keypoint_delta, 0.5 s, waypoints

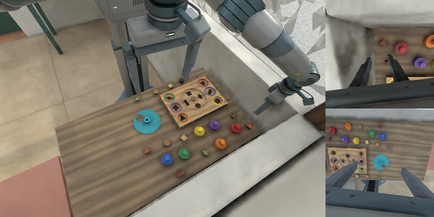R 9 323 271, 0 100 0, -93 0 -37, 128. L 511 659 381, -1 100 1, -81 0 -59, 47. Base. Camera 804, 3 87 50, 100 -3 0

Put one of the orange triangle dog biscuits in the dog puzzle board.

R500500499499500501499500501 L506606469505500494499499501 B500500500
